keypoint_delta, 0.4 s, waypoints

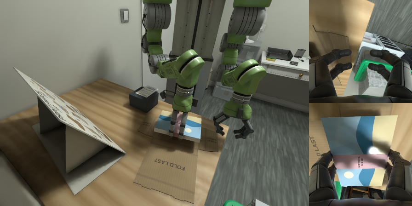R 116 409 447, -1 100 -3, 30 3 95, 123, tips 18 -70 147, 18 69 147, -18 69 147, -18 -69 147. L 319 430 414, -4 98 -20, 95 -2 -30, 38, tips 18 27 130, 18 -27 131, -18 -27 131, -18 27 130. Base. Camera 468, 2 56 83, 100 -3 0

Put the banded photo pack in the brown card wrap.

R501520506506504523497494495t500512503i500481504m500480504r500519504 L500500500496500501505500498t500500500i500501500m500501500r500500500 B500500500
